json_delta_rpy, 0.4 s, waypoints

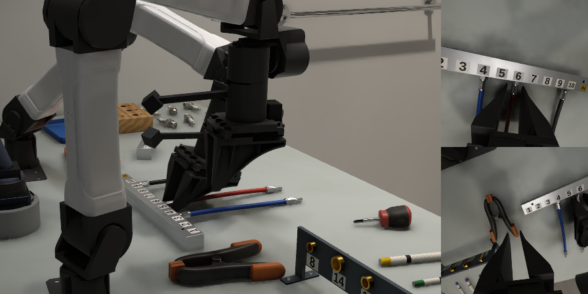R 267 -210 920, -2 0 -100, 8 100 0, 21. L 263 -27 819, -29 9 -95, -14 98 14, 28. Camera -97 -1124 1278, 36 88 -30, 93 -37 2

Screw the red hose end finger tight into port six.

{"right": {"position": {"x": -0.2, "y": 0.2, "z": 0.0}, "rotation": {"roll": 0.0, "pitch": 0.0, "yaw": 0.1}}, "left": {"position": {"x": -0.1, "y": -0.2, "z": -0.7}, "grip": 0.07}}
